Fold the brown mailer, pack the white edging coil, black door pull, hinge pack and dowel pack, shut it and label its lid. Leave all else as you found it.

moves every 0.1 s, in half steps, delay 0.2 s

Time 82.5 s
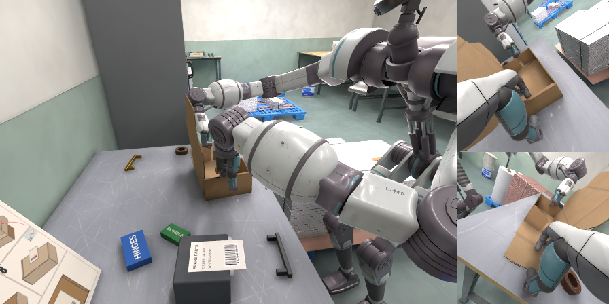C527 R478624509502599489525489404030t524523634i525592635m509554593e562571593 L500609416500600492525492404028t524476633i525408635m509446592e584571320

R503452479482500495500t500504497
R506450469481500494500
R507452458481500494500t500504497 Lm499497509
R508460452485500494500t500504498e494502494
R508470456489498496500
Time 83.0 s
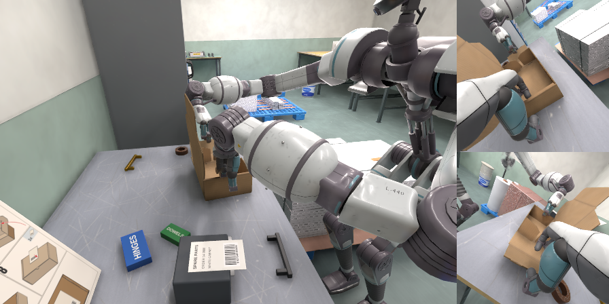C527 R478614507504598480525480405030t524523634i525592635m509554593e562570593 L500609416500600492525492404028t524476633i525408635m509446592e585571320

R505480466t500501500
R498492495498500499500
R489502524504500500500t500499501
R483526552511500501500t500499501 Lm500497509
R480550562518500505500t500499501
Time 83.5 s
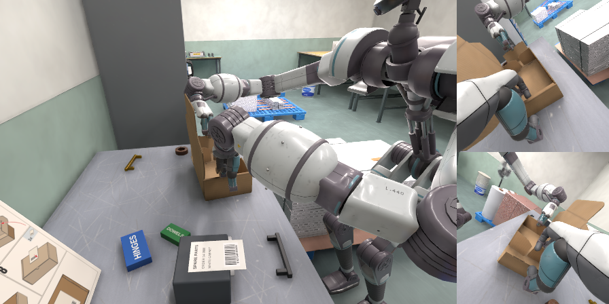C527 R481605498507596472525471408026t524527631i525592635m509554593e560570592 L500609416500600492525492404028t524476633i525408635m508446592e584571320

R482578549520500504500t500499501
R488588523520500504500t500499501
R510566478511500501500e502512496
R530524441500500500500t500499500e506506501
R544478424492500498500e508498507
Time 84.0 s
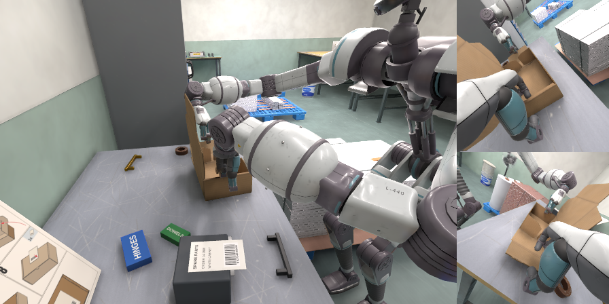C527 R477616510505598483526482405027t524525633i525592635m509554593e561570593 L500609416500600492525492404028t524476633i525408635m509446592e584571320

R545452426489500499500
R535442432500500500500
R526448436514500503500
R516458442525500504500
R512470449533500507500
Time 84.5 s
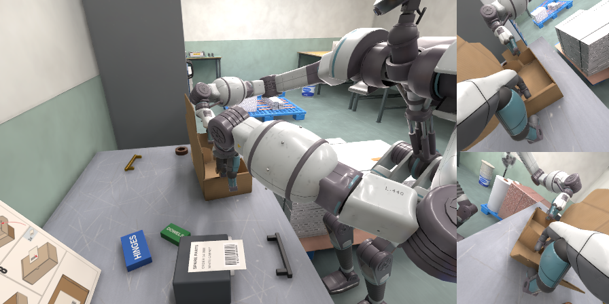C527 R487613494504598483525482405029t524524633i525592635m509554593e562570593 L500609416500600492525492404028t524476633i525408635m509446592e584571320

R510480453536500508500
R510486453536500508500t501502500
R509492450535500508500t501502499
R509494450535500508500
R509498450532500508500
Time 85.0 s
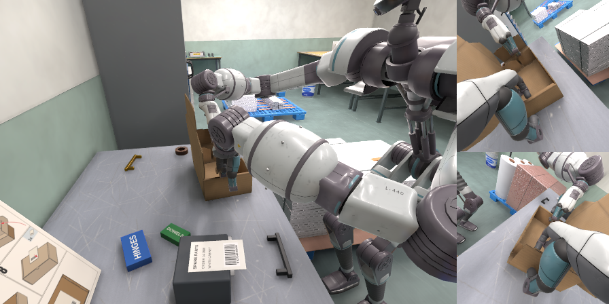C527 R490604483497599511526511404029t524523634i525592635m509554593e551569585 L500609416500600492525492404028t524476633i525408635m509446592e584571320

R507498458526500507500
R498490487504502500500
R489480519484502496500t501501500
R484470546468500492500e543476560
R481466556463500489500 Lm500496508
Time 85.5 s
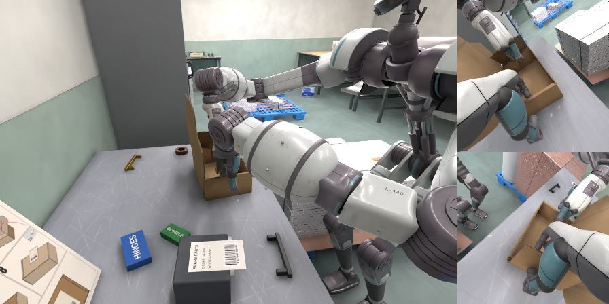C527 R493601474491594532524533409028t524525633i525592635m509554593e540571573 L500609416500600492525492404028t524476633i525408635m509446592e584571320

R477466558460500490500
R474472556460500490500t499500500
R469476556460500490500t499499500
R467480557459500487500 Lm499497509
R466482559461500488500
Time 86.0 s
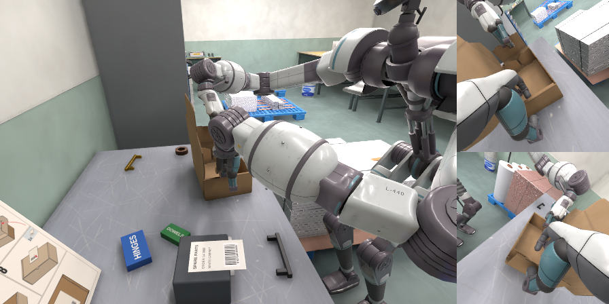C527 R489593486499600501526502403027t525525633i525592635m509554593e552565588 L500609416500600492525492404028t524476633i525408635m509446592e585571320

R465484560461500488500
R463486564463500489500 Lm499497509
R461490567463500489500e516508509
R465494563468500492500
R471498553474500493500 Lm499497509
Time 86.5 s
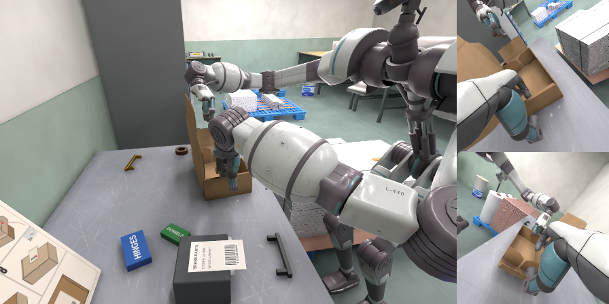C527 R483587497508595470524469408028t524524633i525592635m509554593e561566594 L500609416500600492525492404028t524476633i525408635m509446592e584571320

R482502529
hold
hold
hold
hold
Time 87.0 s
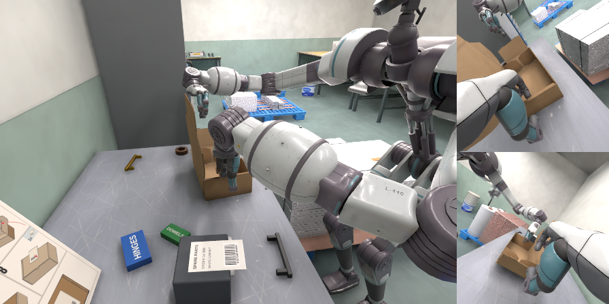C527 R477585509512586450522448417028t524524633i525592635m509554593e562568594 L500609416500600492525492404028t524476633i525408635m508446592e584571320

hold
R496502500 Lm500497509
R496500500
hold
hold
Lm500497509
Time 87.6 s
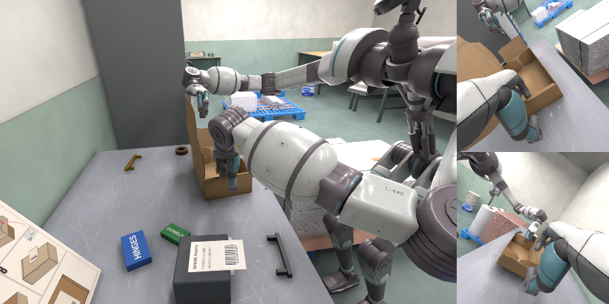C527 R477584509513586451522449417028t524524633i525592635m509554593e562567594 L500609416500600492525492404028t524476633i525408635m508446592e584571320

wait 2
R494516515496500498500 Lm500498509
R489530533
R485562544495500497500
R484586537495500497500
R492606510495500497500e505538487
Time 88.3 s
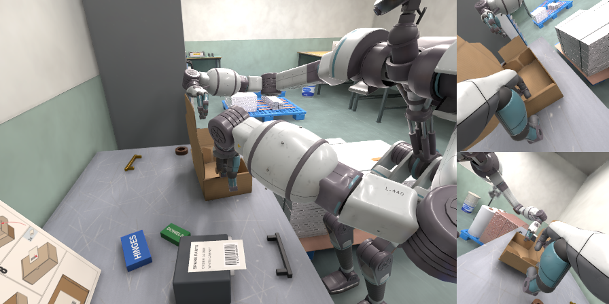C527 R476588513513585449522447418028t524524633i525592635m509554593e563568595 L500609416500600492525492404028t524476633i525408635m509447592e584571320

R502602476496500498500e504540484
R513572434498500499500e504536484 Lm499497509
R521536402496500500500e502534483
R525500388494500499500e500526484
R526486389492500498500e496528482 Lm500496509
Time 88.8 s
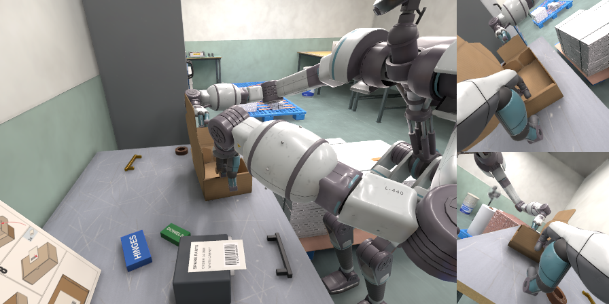C527 R477608508515582445521443420028t524524633i525592635m509554593e564578591 L500609416500600492525492404028t524476633i525408635m509447592e584571320

R524480394492500498500e493526480
R524486397e491524479
R520494409502500501500e485514481 Lm499496509
R517500423511500504500
R511508447524500506500
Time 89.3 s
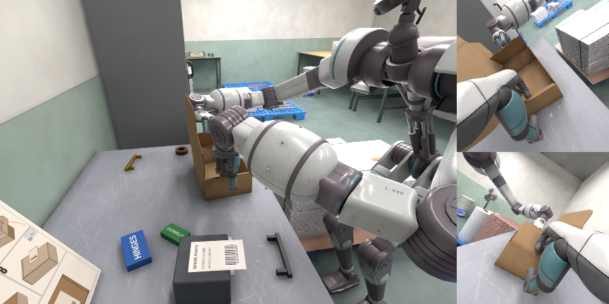C527 R485605481516580441520439423028t524524633i525591635m509554593e563584586 L500609416500600492525492404028t524476633i525408635m509447592e584571320

R504512468532500508500i499503501
R498512487536502508500i499503501
R497512494538502509500 Lm499496508
R497514494540500510500i499502501
R497514494540500510500
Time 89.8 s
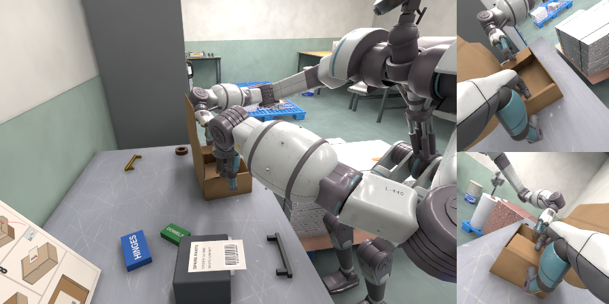C527 R487606472511591459523458412028t524524633i525592634m509554593e557580584 L500609416500600492525492404028t524476633i525408635m509447593e584571320

R496514495540500510500i499501501
R497514496541502513500i500500501
R497516496540502515500e472476485
R497516496539502517500
R495516497536502517500i500500501
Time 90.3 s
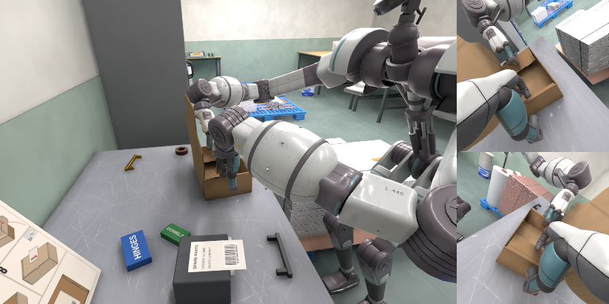C527 R487609472501600493525493404029t524524633i524593635m509554593e550574581 L500609416500600492525492404028t524476633i525408635m508446592e584571320

R496518498536502517500
R496518498536502517500i500499501
R496516498539502517500
R495516497539502517500
R495516497539504517500
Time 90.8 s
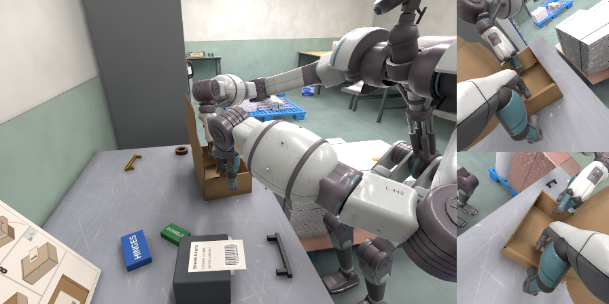C527 R486613474485595528521531407029t524524633i524592636m509554593e543571576 L500609416500600492525492404028t524476633i525408635m508446592e584571320

R494516499536504517500i499500500 Lm500497509
R493514501536504517500
R496512500534504516500i500500499
R494510499529504514500t500501500
R496508498518504510500 Lm499497509
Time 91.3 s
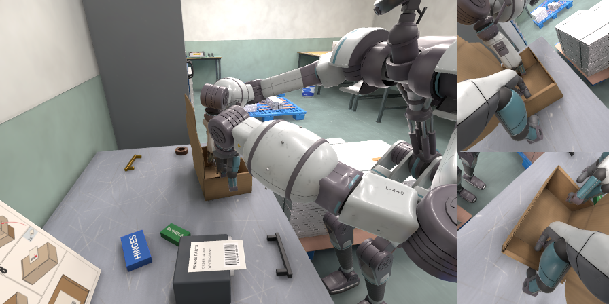C527 R485614475473578557511561422029t524524633i524592636m509554593e536572566 L500609416500600492525492404028t524476633i525408635m509446592e584571320

hold
R496504500
hold
hold
R497506496t500501500i500497501
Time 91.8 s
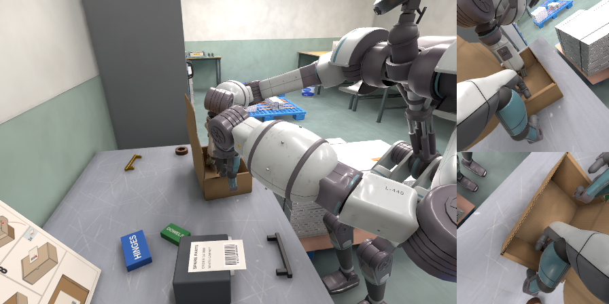C527 R485614475470570565506569428030t524523634i525592634m509554593e533572562 L500609416500600492525492404028t524476633i525408635m508446592e584571320

R497506496501500498500t500501500i501493501
R498508495498500499500t500500499i501490501
R498508495t500501499i502488500
R497508496500500500500i502487499
R496506500501498498500i502486499
R496506503t500506498i501496498
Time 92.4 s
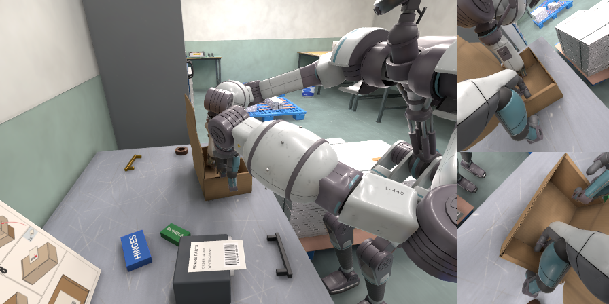C527 R485615474470571564506568427030t524521635i525588636m509554593e533572562 L500609416500600492525492404028t524476633i525408635m508446592e584571320

R498506504500500500500t500513496i501491495m500500497
R498506504500500500500t501520494i503486492m500499496
R498506504t501520494i503485493m500500496
R496506503501500498500t502519493i502487496m500500496 Lm500498510
R496508503499500497500t502520493i501490499m500500496
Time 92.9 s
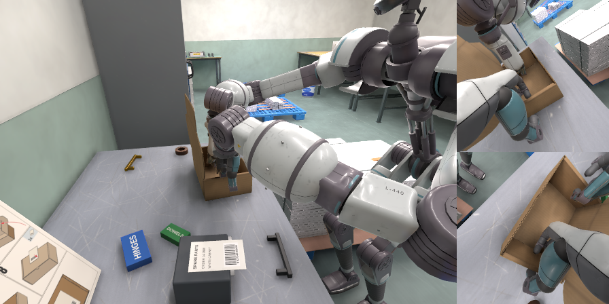C527 R485614475470572562507566426024t524523635i526581634m509554591e534572563 L500609416500600492525492404028t524476633i525408635m508446592e584571320

R497508501i501492500m500500496
R498508499500498500500m500500496 Lm500497509
R499510497
Rm500500496 Lm499496508
R498512495503500499500
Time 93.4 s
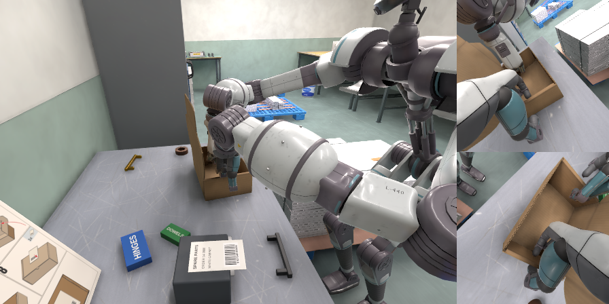C527 R485614476471574560508564424011t524532633i527573632m509554584e535571565 L500609416500600492525492404028t524476633i525408635m509447593e584571320

Rm500501497
hold
Ri501494497m500501499
hold
R499510493t500505499i500497498
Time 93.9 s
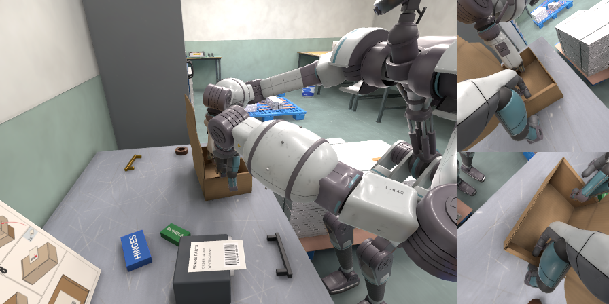C527 R485614477471575560508564424008t525535633i527572632m509555579e535571565 L500609416500600492525492404028t524476633i525408635m509447592e584571320

R499510497t500499500i500500501
R499510502i500501501
R497510505t500499499i500502501 Lm499496508
R496504507497500496500i499502500
R497494505489498492500t500499499i499502500 Lm500496508
R497486505480496487500t500495501i499506501m500499501e512484527
R495480504474496481500t500492500i498515502m500499506
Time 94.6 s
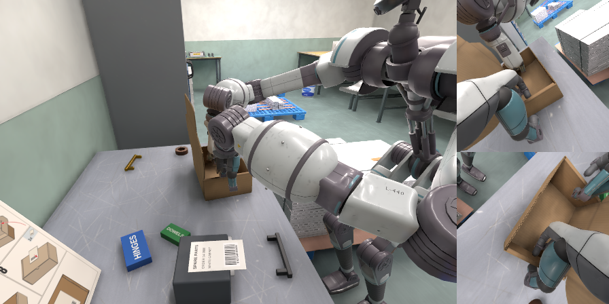C527 R485614477471575560508564424010t525533634i528572632m509556579e536571566 L500609416500600492525492404028t524476633i525408635m508446592e584571320

R495480504472496480500t499491502i498516502m500498509
R494484503474498481500m500499509
R495488504476498485500t499498500i499505501m500500507 Lm499497508
R493490508475498487500t500501498m500501505
R494494511474498486500
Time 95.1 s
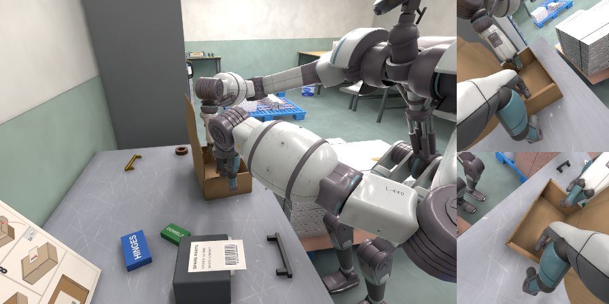C527 R485610477481589542519545413028t524523635i525590634m509553588e539569573 L500609416500600492525492404028t524476633i525408635m509446592e584571320

R492496514470498484500
R491496516470500484500
R492494514474500486500 Lm500498509
R494502511481500489500
R495516504
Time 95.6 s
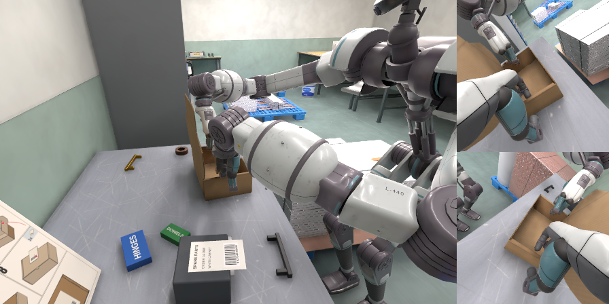C527 R485607479493598519524520405028t524524633i525592635m509554592e545568579 L500609416500600492525492404028t524476633i525408635m508446592e584571320

R496526498
R496528498
R496528500
R495536502m500500502
R496538503 Lm499497508
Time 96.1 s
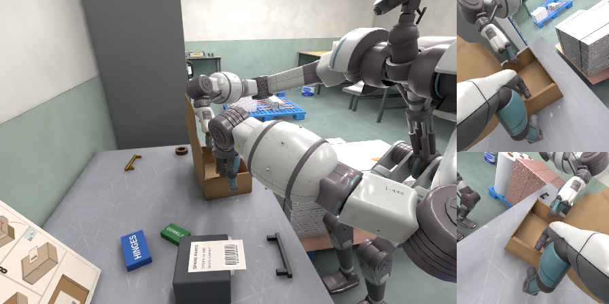C527 R485609480497599510525511404028t524524633i525592635m509554591e548569582 L500609416500600492525492404028t524476633i525408635m509446593e584571320

R495536504502500496500m499501505
Lm499498507
hold
Rm500501507
R496532507t500499502i500501502m500501508 L500530500t500501501i500499501m500498506
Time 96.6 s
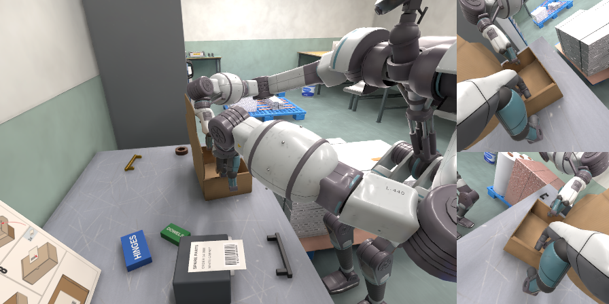C527 R485610479496600508525509404028t524524633i525592635m508554586e548570582 L500609416500600492525492404028t524476633i525408635m508446593e584571320

R496526507m500501509 L500524500
R496518507i500501501m500501509 L500516500i500499501
R495512504m500501510 L500508500
R495504504m500501511 L500500500
R496494503m499502511 L499492502m500498504
R497482501 L497480501m500499502e491480500
R499464497m500502504 L497462501m500500498e489472499
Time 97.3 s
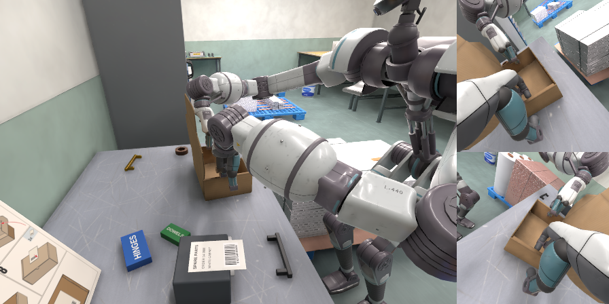C527 R485609480496600509525510404029t524523635i524593636m509553593e548570582 L501608416502600491525491404030t524477634i524407636m508445596e584570320

R501444498m500500497 L500448500m500501495e490470497
R501444498m500499494 L503452499
R502462501m500499493 L501464498m500501497
R500482500 L498482499
hold
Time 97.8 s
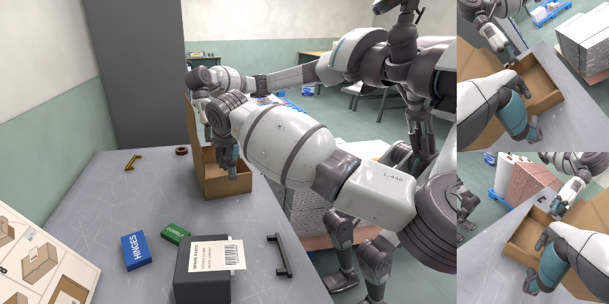C527 R484601480497599510525510404030t524523635i524593636m508555599e546567581 L500600416502599490525490404030t524477634i524407636m508445595e582564319

hold
hold
L502502501
hold
hold
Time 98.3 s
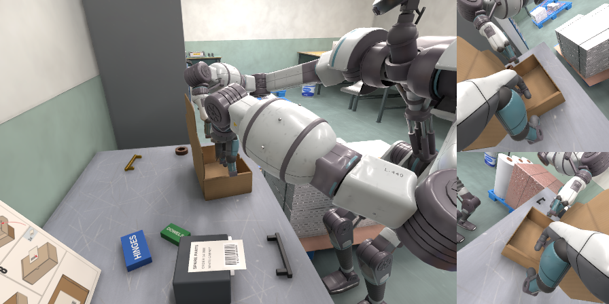C527 R485597480497599510525511404030t524523635i524593636m508555593e545566581 L500597416503599490525490404030t524477634i524407636m508445593e581563319

R502500501 L502500501
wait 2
R502500501
L500502500
hold
Ri500501501
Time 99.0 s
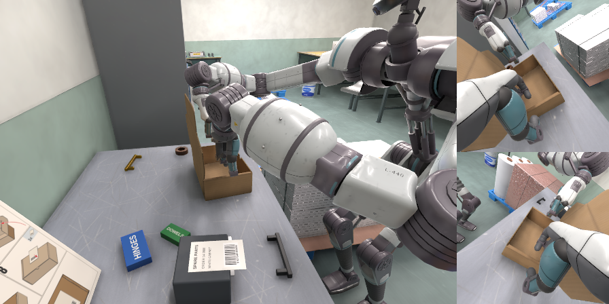C527 R485597480497599510525511404030t524523635i524593636m508555593e546566581 L501597416502599490525490404030t524477634i524407636m508445593e581563319

Rt500495507i499507509m500500509
Rt500484516i501520517m499507532
Rt500473517i503525515m498538554
Rt500471509i505525506m498564547
Rt499481501i503511501m499557525
Rt498492499i503505500m499533505
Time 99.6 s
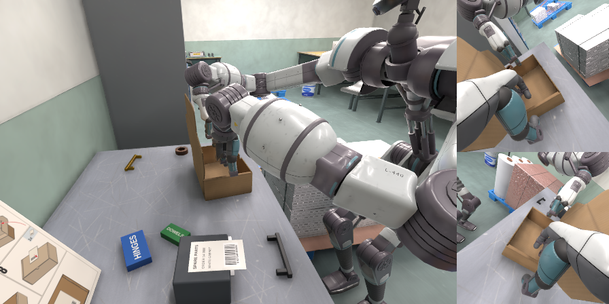C527 R485597480497599510525511404062t524507651i525615653m507564629e546566581 L501597416503599490525490404030t524477634i524407636m508445593e581563319

Rt497496499i502503499m500519500
Rm500511500
hold
Ri500501500
R502498508t500503501i500492501m500495500 L505502491500494500500t500500499i500501499
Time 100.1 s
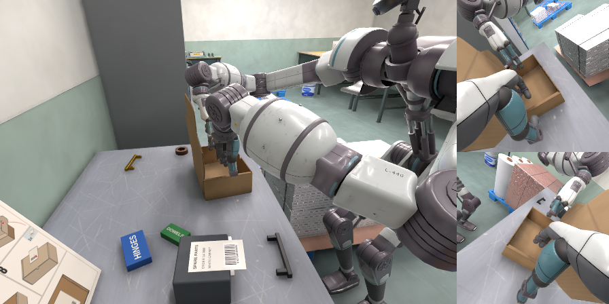C527 R485597480497599510525511404119t522486652i530629653m506629654e546566581 L501597416503599490525490404030t524477634i524407636m508445593e581563319

R505492523498502499500t500506501i500488501m500492500e516482525 L512504479502486501500
R512484550t500509501i500487501m500489500 L520508463502476501500i500500499
R519474574496504500500t500510500i500490500m500489500 L529510452501468503500
R523468592494504499500t500510500i500490500m500489500 L531510447501464503500
R522464601494506499500t500510500i500489500m500490500 L531510447503462504500
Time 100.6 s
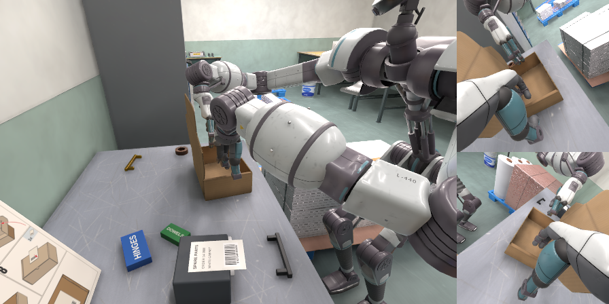C527 R486596483498600510525510404110t521491653i530619654m506624654e549563585 L502598413503600491531490405029t524477633i525408635m508445593e586564315

R522464601494506499500t500511500i500489500m500490500 L530510446503462504500e570498452
R524466602495504497500t500511500i500495500m500489500 L530512446503462504500
R522466601495504497500t500511500i500495500m500495500 L531512444502464501500
R521466598495504497500t500504500m500495500 L532514445502464501500
R520470584496504498500t500504500 L530510446501462503500
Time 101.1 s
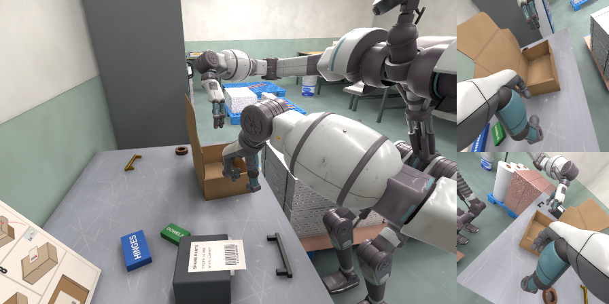C527 R492587509499600504520504402073t521510653i530602655m506605654e567546603 L510600399503600493563493422030t524477633i524407635m508445593e603565303

R516478563496504498500t500502500i500498500m500498500 L530512446501462503500
R508488539t500509499i500493499m500497499 L528510445501462503500
Rt500501500i500501500m500499500 L531514444502464501500
Ri500502500 L530514446502464501500e565490474
L530514446501462503500
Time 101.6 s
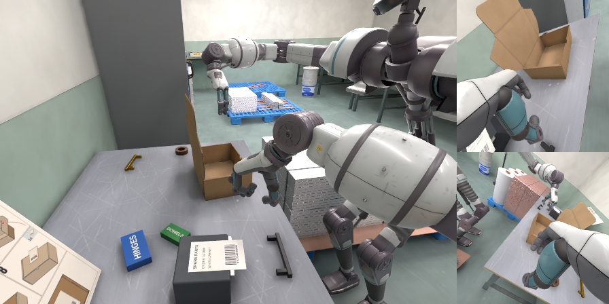C527 R496580528500600500517500401060t522518653i530597654m506600654e581526612 L518603385502600496585496447030t524477633i524407635m508445593e620565295

R500500500i500501500 L530510446501462503500
L532510445501462503500
L530510446501464503500
L530512446501464503500
L528512449502466501500
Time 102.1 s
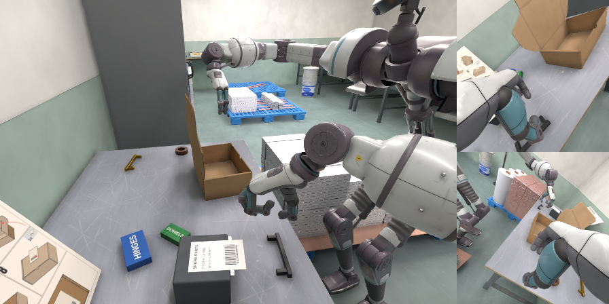C527 R496580528500600500517500401061t521517653i530599654m506599654e581526612 L525606372502600499597498474030t524477633i524407635m508445593e637564289

L524510456502470501500
L516506470499478502500
L508504486
hold
hold
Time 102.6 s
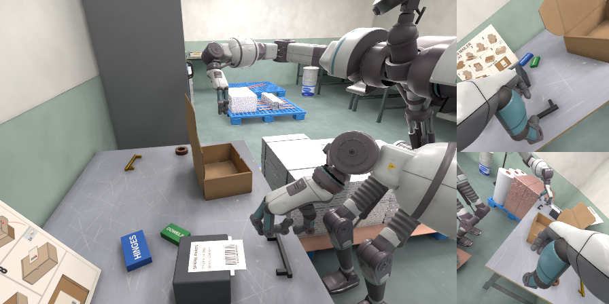C527 R496580528500600500517500401061t521517653i530599654m506599654e581526612 L532609359500600501600500505030t524477633i524407635m508445593e648562287

hold
hold
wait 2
R500498500 L500498500
hold
hold
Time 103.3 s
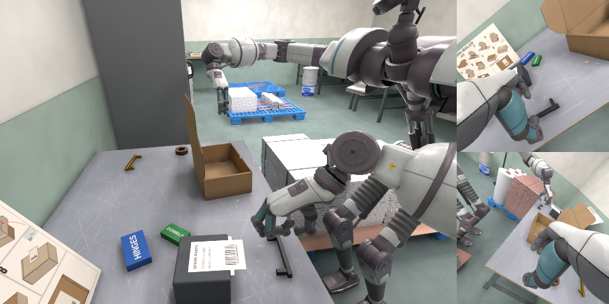C527 R496580528500600500517500402061t521517653i530599654m506599654e581526612 L532609359500600500600500506030t524477633i524407635m508445593e648562287

hold
L501516498t500498500i500502500
L501534498t500495500i501505500e504504500
L503552499
L503556499t500495500i501505500
R500500500 L502550501i500505500
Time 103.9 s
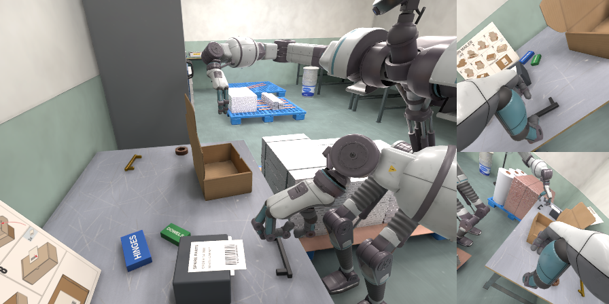C527 R496580528500600500517500402061t521517653i530599654m506599654e581526612 L532612359500600500600500506027t524475633i525409635m508445593e649563287

L500536500i500504500
L500528500t500498500i500504501
L500526500t500498500i501504501
L500518500t500497500i501505500
Lt500496500i501505500
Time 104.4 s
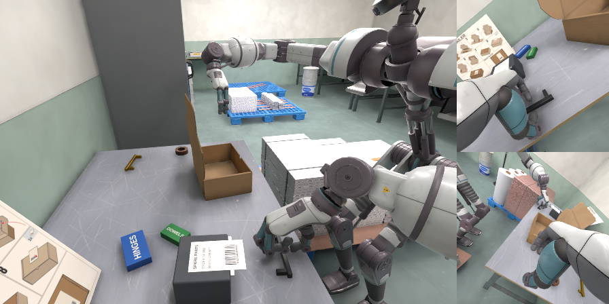C527 R496580528500600500517500402061t521517653i530599654m506599654e581526612 L532622359500600500600500506018t524469633i526416635m508446593e650567288

L502506501501500498500i500504501
L502506501t500497500i500504501
Lt500497500i500504501
Lt500497500i500504501
Lt500496500i500504501
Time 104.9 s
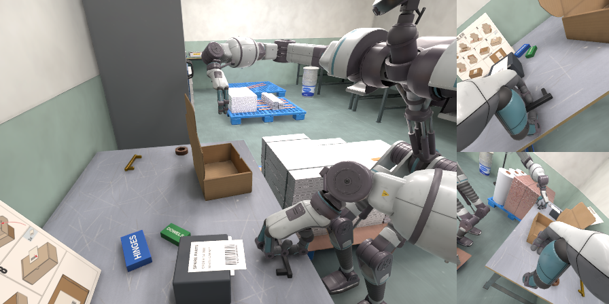C527 R496580528500600500517500401061t521517653i530599654m506599654e581526612 L532624359499600500600501506010t524464633i527423635m508446593e650567288

Lt500496500i501504501
Lt500496500i501504501
Lt500496500i500504501
Lt500501500i500499501
Lt500497498i500502498m500500499
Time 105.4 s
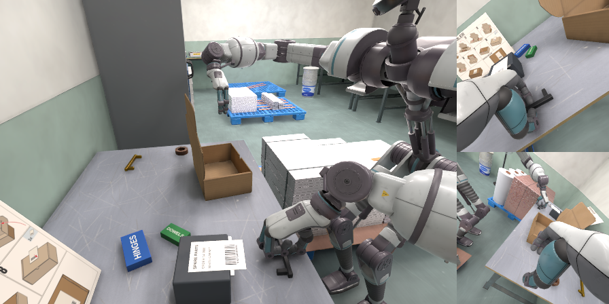C527 R496580528500600500517500402061t521517653i530599654m506599654e581526612 L532624359499600500600501506001t524459633i528430635m508446593e650567288

Lt501493496i501506496m500501496
L502504501t501490495i501509495
L502490501t501491496m500500496
L500474500t501490497m500500496
L500448500i502509496m500500496
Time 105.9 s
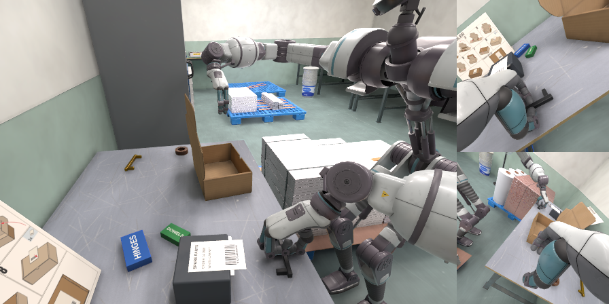C527 R496580528500600500517500402061t521517653i530599654m506599654e581526612 L532624359500600500600500506000t524458632i528431634m508446590e650567288

L500432500i502510496m500500496e493470492
L500432500t502491496m500500496
L500448500
L500472500m500500496
hold
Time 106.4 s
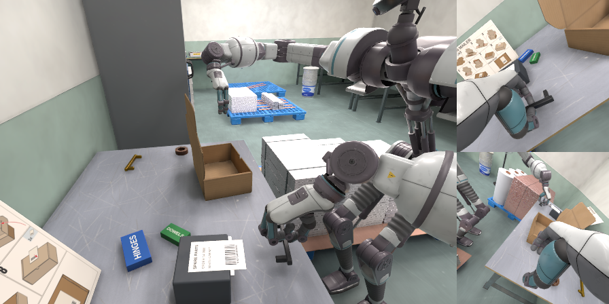C527 R496580528500600500517500402061t521517653i530599654m506599654e581526612 L532612359499600500600501506000t524457633i528431635m508446583e649562287

hold
Lm500498498
hold
L496498511500504500500
L487494527500512500500
L475490550500522500500
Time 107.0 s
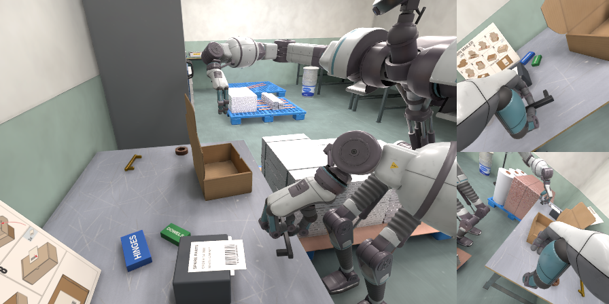C527 R496580528500600500517500402061t521517653i530599654m506599654e581526612 L532609359500600500600500506000t524457633i528431635m508444578e649561287

L464488574500532500500
L458486589500538500500e418516521
L454484593500540500500e411512525
L454482593500542500500
L455482594502542501500
